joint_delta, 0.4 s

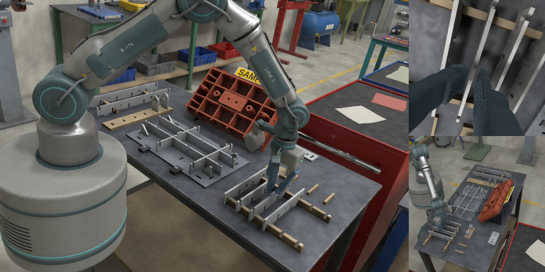R joints 59 44 96 0 40 -45, 329 -503 73, 0 0 -100, 25 97 0, 15. Torso joints 255. Base. Camera -545 -656 692, 80 36 -49, 47 -88 12

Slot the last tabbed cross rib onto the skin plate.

R500536495500469505500 B500500500
